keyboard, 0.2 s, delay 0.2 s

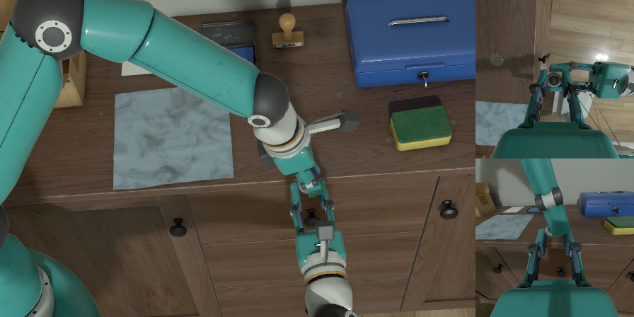R 28 1016 581, -11 1 99, 99 0 11, 30. L 34 982 586, 29 96 3, 12 0 -99, 27. Camera 1080, -7 84 54, 100 9 0

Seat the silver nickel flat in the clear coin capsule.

R> x9 L> a2 w1 x12
